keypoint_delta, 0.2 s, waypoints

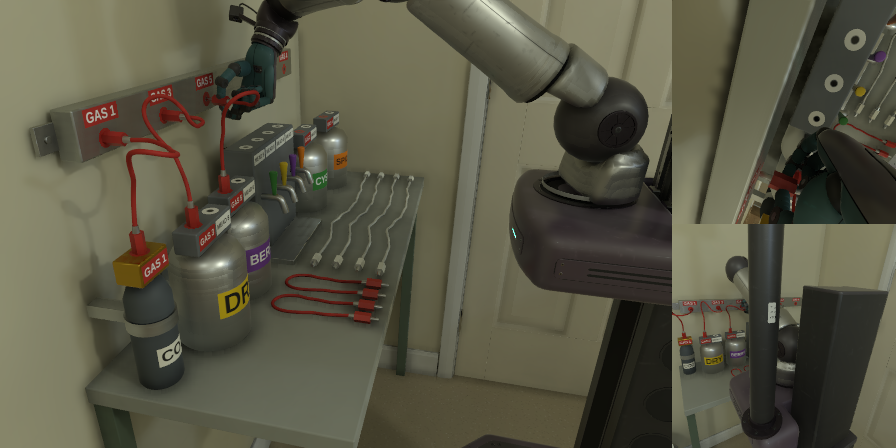R -207 175 892, -55 32 -77, 8 94 33, 3, tips 17 34 106, 18 57 108, 6 45 63, -10 43 56, -22 42 51. Base. Camera 508, 0 41 91, 100 0 0

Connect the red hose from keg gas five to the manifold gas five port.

R495500501500504501499495498t503521487i505479485m500500500r500500500l501500500 B500500500
